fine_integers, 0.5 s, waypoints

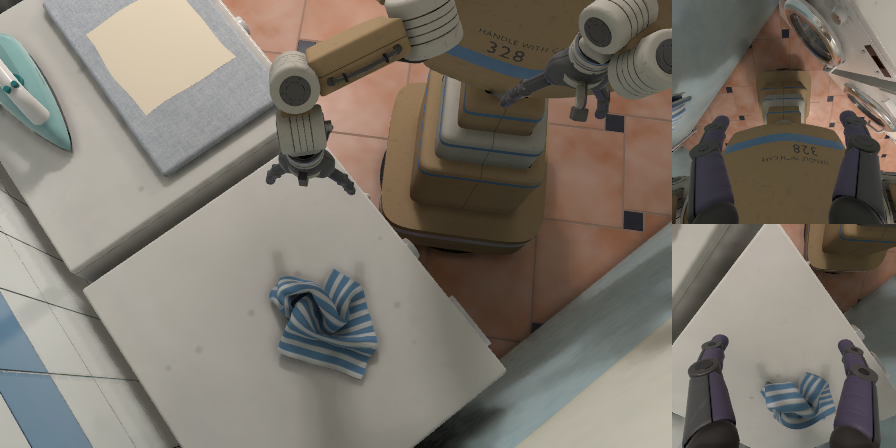R 411 -390 952, 0 0 -100, 0 100 0, 126, tips 0 -74 146, 0 74 147. L 285 -11 1114, 0 0 -100, 0 -100 0, 126, tips 0 75 146, 0 -74 147. Camera 770 -275 1993, -27 -5 -96, -14 99 -2
41141,-38995,95247,19,-31413,-22,12610,0,-7438,14612,0,7362,14675,28496,-1131,111372,-31401,-13,29,12610,0,7457,14601,0,-7406,14654

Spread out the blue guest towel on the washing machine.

41098,-38998,90090,18,-31419,-8,12610,0,-7436,14613,0,7360,14675,28391,-1175,106217,-31405,-11,17,12610,0,7457,14601,0,-7406,14654
